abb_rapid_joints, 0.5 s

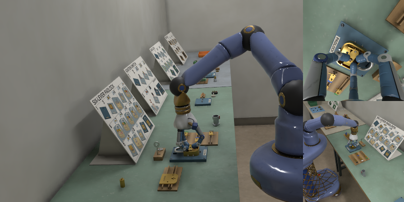R joints -83 -59 -113 111 -63 64 24, 332 -312 31, -7 4 -100, 92 -39 -8, 15, tips 0 -18 133, 12 8 132, -12 8 132. Torso joints 560. Base. Camera 707 1006 617, -18 -95 -27, -97 21 -10
MoveAbsJ [-83.4,-59.2,-112.9,111.4,-63.1,63.8,23.6], vmax, fine, tool0;
g_MoveTo 15.3;
Set_thumb [0.0,-17.8,133.0];
Set_index [12.3,8.1,132.1];
Set_middle [-12.3,7.7,131.9];
Set_torso [560.0];
Set_base [0.0,0.0,0.0];

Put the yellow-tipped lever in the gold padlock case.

g_MoveTo 18.8;
Set_thumb [0.0,-20.0,133.0];
Set_index [14.3,9.0,132.2];
Set_middle [-13.3,8.7,132.0];
Set_base [0.1,0.1,0.0];
